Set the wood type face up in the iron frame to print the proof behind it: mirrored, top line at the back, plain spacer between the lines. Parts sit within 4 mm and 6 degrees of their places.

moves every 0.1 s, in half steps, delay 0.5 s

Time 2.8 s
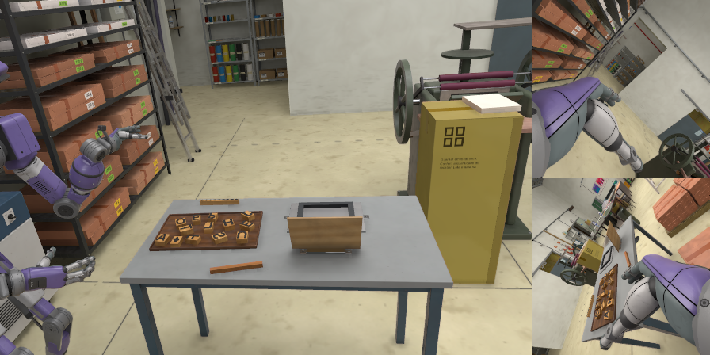C524 R348651488516511598595526481096t515488623i521606624m504606625r487607622e247666457 L361614644586514550549506413096t515512623i521394624m504394625r487393622e287669608

hold
R500492500e497490493 L500492500e502496487
R500474500e495470485 L500476500e503486466
R501456498499500497500e494448480 L498458499499500497500e503470454
R501452498e495442482 L498452499e501460455
R500458500e493442488 L500458500e496456459
R499476502e492452495 L502476501e488464464
R500494500501500503500e492470495 L502492501501500503500e489480469
R497508501 Le495498482
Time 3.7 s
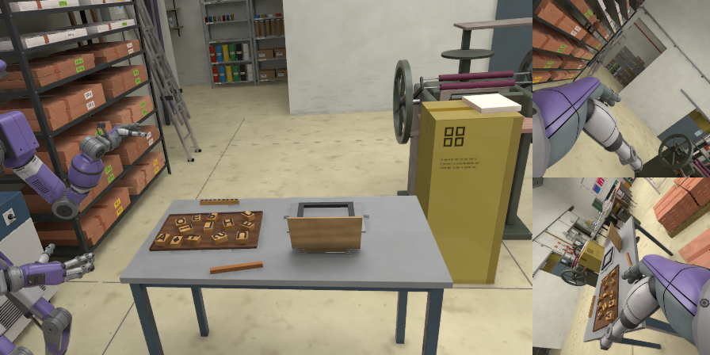C524 R348646488516511598595525481096t515488623i521606624m504606625r487607622e246660454 L361609644586513549549505413096t515512623i521394624m504394625r487393622e288666602

hold
R500496500
L500498500
hold
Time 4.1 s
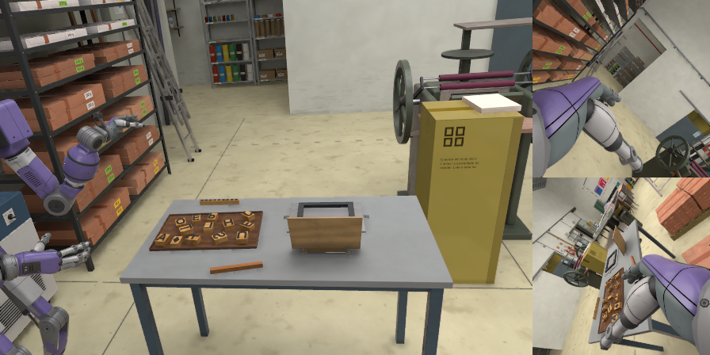C524 R348640488516510598595526482096t515488623i521606624m504606625r487607622e245650452 L361604644586514549549506413096t515512623i521394624m504394625r487393622e286658594

hold
B500502499
B500504498
B499506497
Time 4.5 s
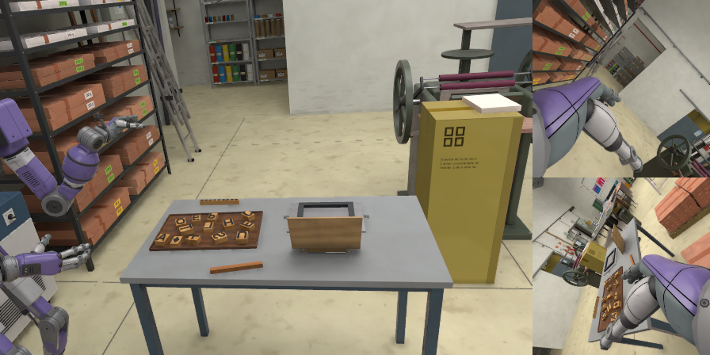C524 R348640488516511598595526482096t515488623i521606624m504606625r487607622e245650452 L361603644586514549549506413096t515512623i521394624m504394625r487393622e286659593

B499508497
B499509496
B500510495
L500500500 B499512494
B499514493
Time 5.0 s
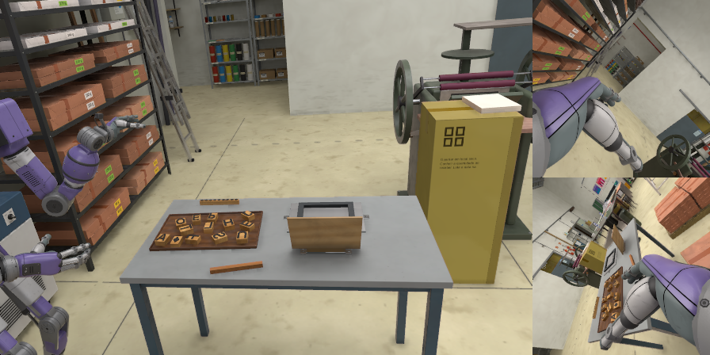C524 R348640489517511598595526481096t515488623i521606624m504606625r487607622e244650454 L362603644586514549549506413096t515512623i521394624m504394625r487393622e287659595

B499516492
B499517492
B499518492
B499520491
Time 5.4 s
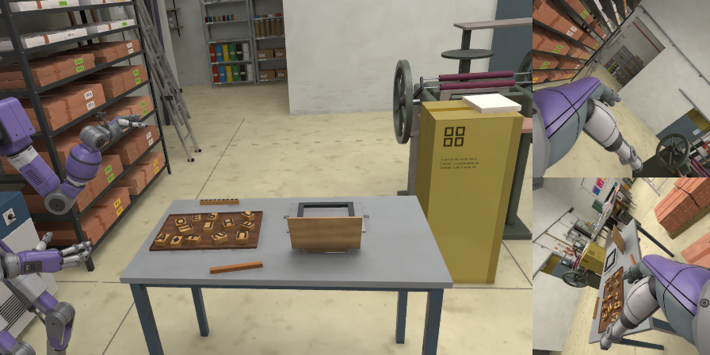C524 R348640491518510598594526480096t515488623i521606624m504606625r487607622e244650458 L364603647587514548547506412096t515512623i521394624m504394625r487393622e288659598

B498522489
B498523489
B498524489
B499525488
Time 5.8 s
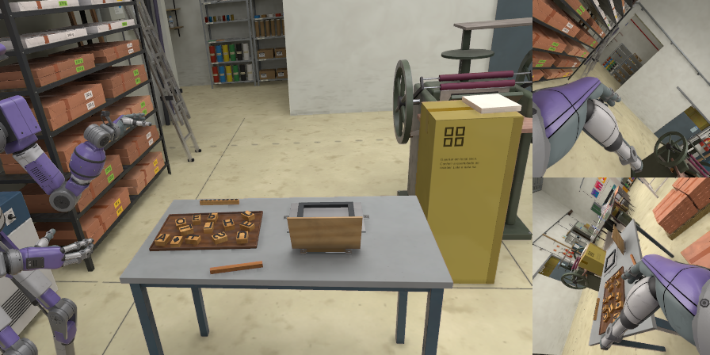C524 R348640495520511597594526478096t515488623i521606624m504606625r487607622e243650465 L367603650588514546546506411096t515512623i521394624m504394625r487393622e291659604

B499527487
B498529486
B498530486
B498530486
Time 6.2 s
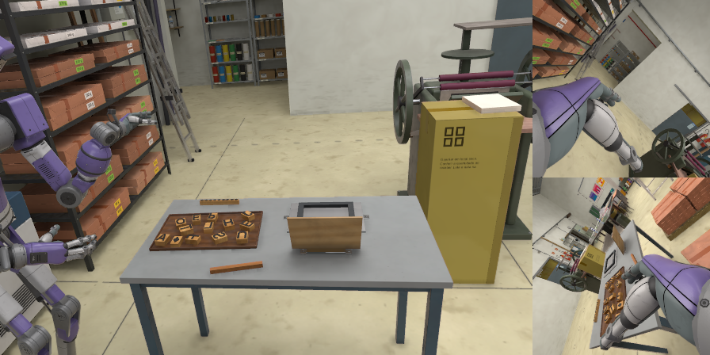C524 R348640502524510597593526474096t515488623i521606624m504606625r487607622e242650474 L373603656589514543542506410096t515512623i521394624m504394625r487393622e295659612

B498531485
B498533484
B498534484
B498535483
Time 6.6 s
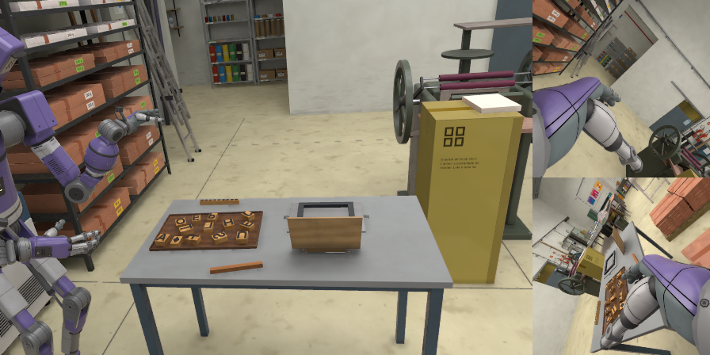C524 R349640509527511596592526471096t515488623i521606624m504606625r487607622e242650486 L380603663591514539539506408096t515512623i521394624m504394625r487393622e300659621

B498536483
B498537482
B497537482
B497538482
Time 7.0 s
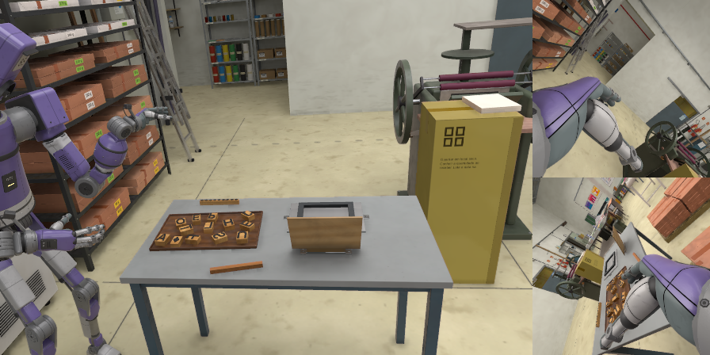C524 R350640516531510594591526467096t515488623i521606624m504606625r487607622e242650499 L387603668593514535535506406096t515512623i521394624m504394625r487393622e306659632

B498538482
B498539482
B498540481
B498540481
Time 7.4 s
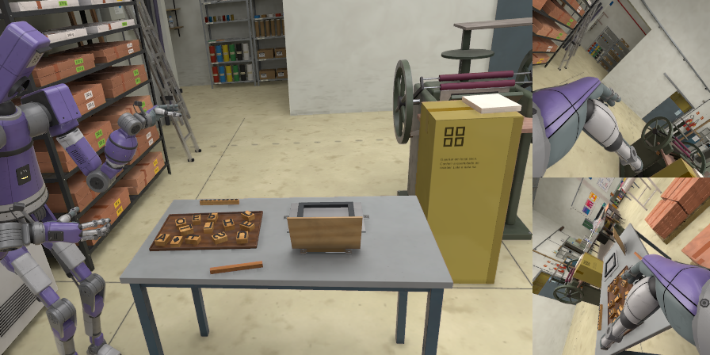C524 R351640527537510592589526462096t515488623i521606624m504606625r487607622e243650515 L398603677594514530529506405096t515512623i521394624m504394625r487393622e314659644

B497540481
B497541480
B498541480
B498541481
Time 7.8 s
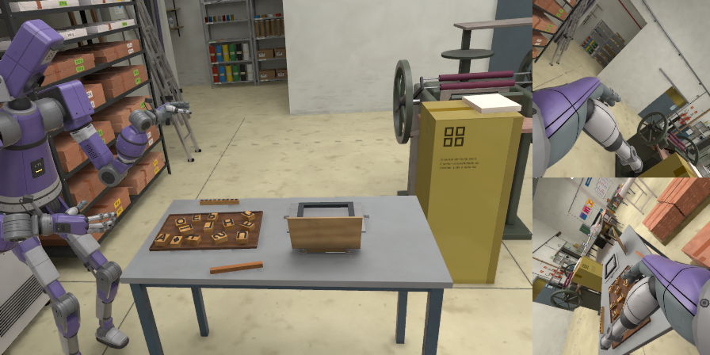C524 R353640536541510590587526457096t515488623i521606624m504606625r487607622e245650531 L407603683596514525525506403096t515512623i521394624m504394625r487393622e323659656

B497542480
B497542480
B498542480
B498542480
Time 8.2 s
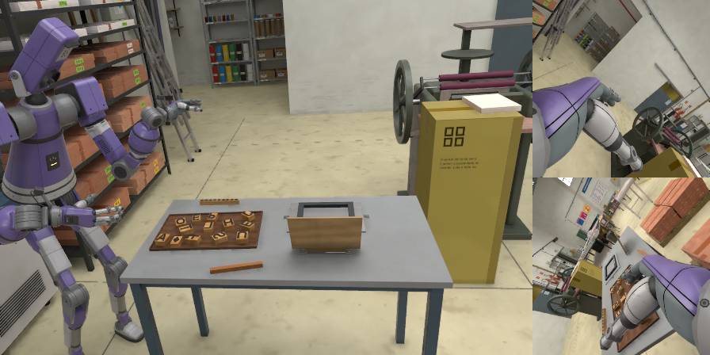C524 R356640548547511588584526452096t515488623i521606624m504606625r487607622e247650547 L419603691597514519518506402096t515512623i521394624m504394625r487393622e333659667

B498541480
B497541480
B497541481
B497541481
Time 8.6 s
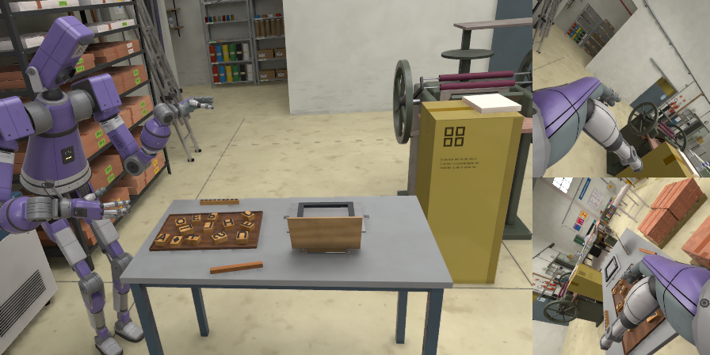C524 R359640557552510585581526447096t515488623i521606624m504606625r487607622e251650564 L430603697598514514513506401096t515512623i521394624m504394625r487393622e343659679

B498540481
B498540481
B498540481
B498538482
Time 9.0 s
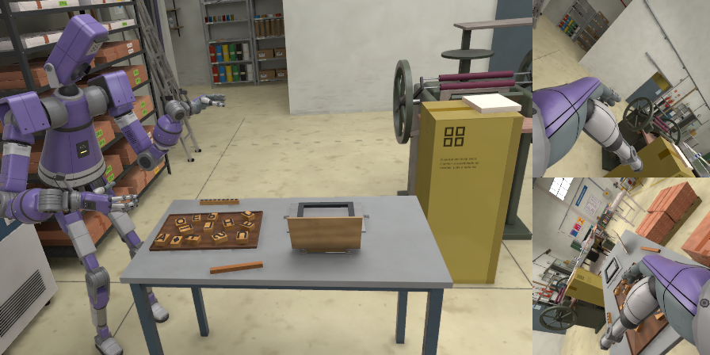C524 R364640567557510582578526443096t515488623i521606624m504606625r487607622e256650581 L442603702599514508507506400096t515512623i521394624m504394625r487393622e355659690

B498538482
B498537482
B497536483
B497535483
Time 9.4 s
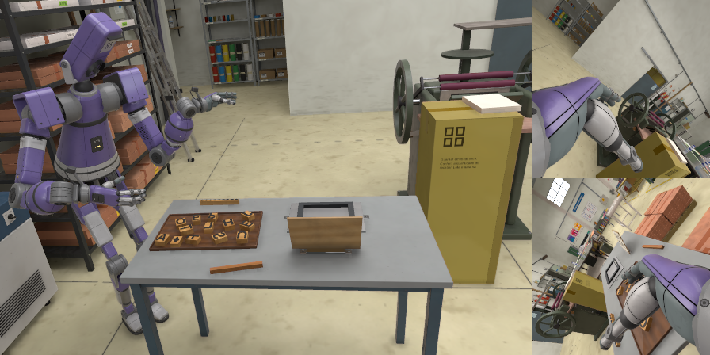C524 R369640577562511578574526438096t515488623i521606624m504606625r487607622e261650596 L456604708599514502501506400096t515512623i521394624m504394625r487393622e366659700

B498534484
B498533484
B498532485
B498531485
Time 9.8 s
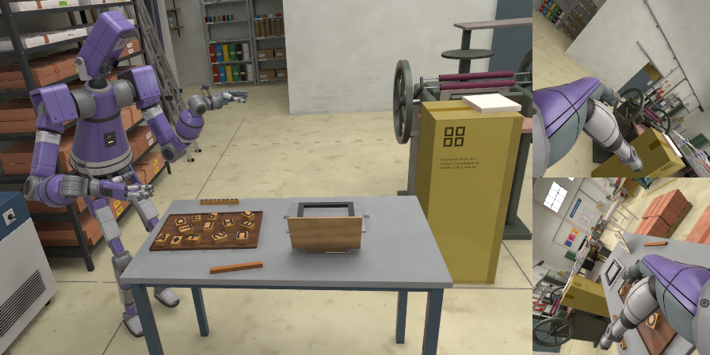C524 R373640585565511575571526434096t515488623i521606624m504606625r487607622e267650611 L466603711599514497496506400096t515512623i521394624m504394625r487393622e378659708

B498530486
B498529486
B498527487
B499526488
